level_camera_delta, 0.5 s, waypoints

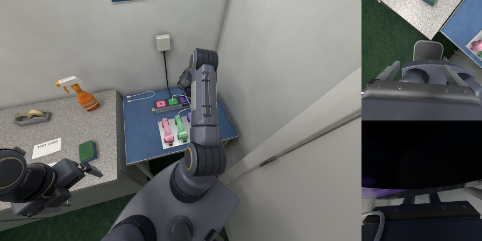R 175 722 565, 69 68 -25, 33 0 94, 29. L -286 429 40, 0 100 0, 69 0 72, 110. Base. Head -45 58. Camera 737, 0 85 53, 100 0 0

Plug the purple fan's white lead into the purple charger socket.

R501500500500500500471 L500500500 B500499500 E501500
